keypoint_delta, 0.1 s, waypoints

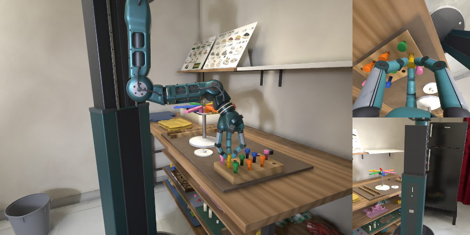R 188 299 706, 0 100 0, -76 0 65, 14, tips 0 -16 152, 14 8 151, -13 7 151. Base. Camera 401, -1 21 98, 100 3 0

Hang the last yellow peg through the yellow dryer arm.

R499462506489501509511501491t500516492i481489488m520489488 B500500500
